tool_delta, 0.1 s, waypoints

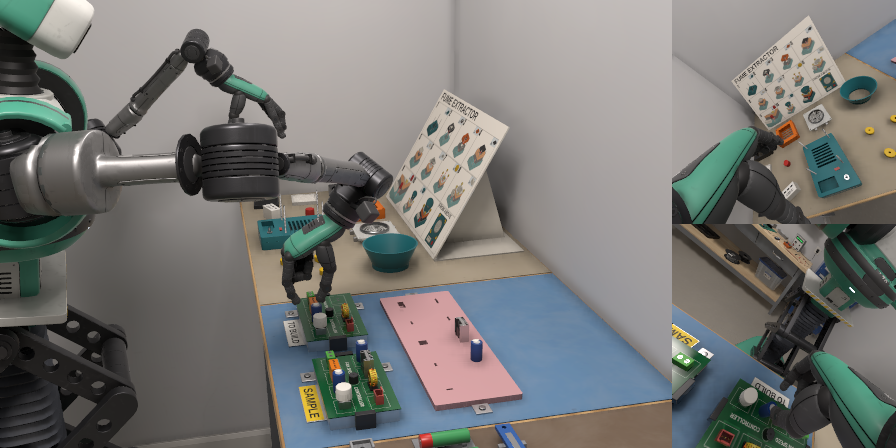R -69 551 1161, -2 100 0, -99 -2 -14, 13, tips 15 27 124, 15 67 125, 6 43 68, -10 41 61, -21 39 55. L -190 389 1623, 0 100 0, -95 0 -32, 96, tips 15 12 123, 21 -106 124, 4 -106 125, -13 -107 122, -28 -104 102. Base. Camera 622, -1 35 94, 100 4 0

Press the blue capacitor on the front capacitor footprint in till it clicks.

R500507502501500500499t500501500i500499500m500498504r500500503l500500501 L500500500 B500500500
